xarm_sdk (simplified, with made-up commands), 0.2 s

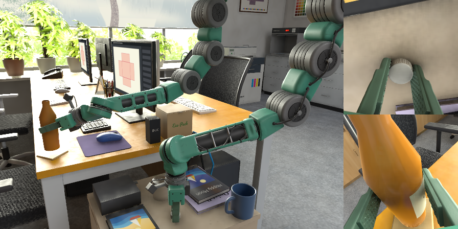R 628 -484 858, 60 -72 -36, -77 -64 0, 58. L 407 -1 621, 0 0 -100, -62 -78 0, 31. Base. Camera 889 515 1193, -64 -71 -29, -74 67 0
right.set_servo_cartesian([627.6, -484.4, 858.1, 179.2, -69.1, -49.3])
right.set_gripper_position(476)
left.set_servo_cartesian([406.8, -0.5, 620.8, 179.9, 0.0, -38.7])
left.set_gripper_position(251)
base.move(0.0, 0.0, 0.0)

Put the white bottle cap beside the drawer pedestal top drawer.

right.set_servo_cartesian([628.0, -484.8, 856.1, 179.9, -69.1, -49.9])
right.set_gripper_position(398)
left.set_servo_cartesian([407.0, -0.7, 620.8, 179.9, 0.0, -38.7])
left.set_gripper_position(0)
base.move(-0.1, 0.0, 0.0)
